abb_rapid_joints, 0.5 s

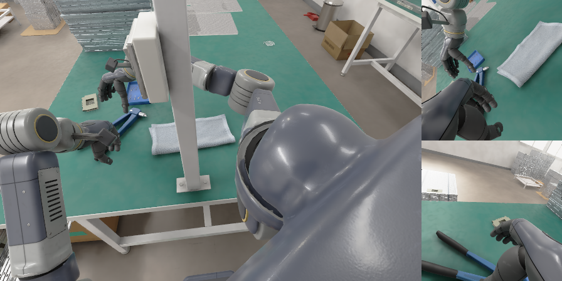R joints 49 78 -75 58 93 -54 -2, 671 -291 110, 3 35 -93, 99 14 9, 84, tips 15 -3 125, 21 96 125, 4 96 126, -13 97 122, -28 98 106. L joints -33 52 -6 78 14 -93 -11, 488 -159 122, 0 0 -100, -57 82 0, 26, tips 15 -26 124, 21 -67 125, 4 -67 125, -13 -68 122, -28 -70 110. Torso joints 454. Camera 82 -63 561, 40 -51 -76, -79 -62 0
T_ROB_R: MoveAbsJ [48.9,77.7,-75.3,57.5,93.3,-53.9,-2.2], vmax, fine, tool0;
T_ROB_R: g_MoveTo 83.7;
T_ROB_R: Set_thumb [14.8,-2.9,124.6];
T_ROB_R: Set_index [21.5,95.6,125.4];
T_ROB_R: Set_middle [4.1,96.0,125.7];
T_ROB_R: Set_ring [-12.7,96.9,121.6];
T_ROB_R: Set_little [-27.8,97.6,105.9];
T_ROB_L: MoveAbsJ [-33.4,51.9,-6.0,78.2,14.5,-93.3,-10.9], vmax, fine, tool0;
T_ROB_L: g_MoveTo 26.3;
T_ROB_L: Set_thumb [15.0,-25.9,124.2];
T_ROB_L: Set_index [21.2,-67.1,125.3];
T_ROB_L: Set_middle [4.2,-67.2,125.2];
T_ROB_L: Set_ring [-12.5,-67.8,121.8];
T_ROB_L: Set_little [-27.9,-69.9,109.6];
Set_torso [454.0];

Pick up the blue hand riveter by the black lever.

T_ROB_R: MoveAbsJ [49.0,78.9,-75.2,57.6,93.9,-54.5,-1.7], vmax, fine, tool0;
T_ROB_R: g_MoveTo 83.6;
T_ROB_R: Set_thumb [14.9,-2.5,124.9];
T_ROB_R: Set_index [21.4,95.8,125.3];
T_ROB_R: Set_middle [4.1,96.2,125.7];
T_ROB_R: Set_ring [-12.7,97.3,121.2];
T_ROB_R: Set_little [-27.8,97.8,105.9];
T_ROB_L: MoveAbsJ [-33.3,53.1,-6.1,78.1,14.7,-94.3,-10.6], vmax, fine, tool0;
T_ROB_L: Set_thumb [15.2,-25.5,124.2];
T_ROB_L: Set_index [21.2,-67.3,125.4];
T_ROB_L: Set_middle [4.2,-67.2,124.8];
T_ROB_L: Set_ring [-12.5,-67.4,121.8];
T_ROB_L: Set_little [-27.8,-69.5,109.6];
Set_torso [400.8];
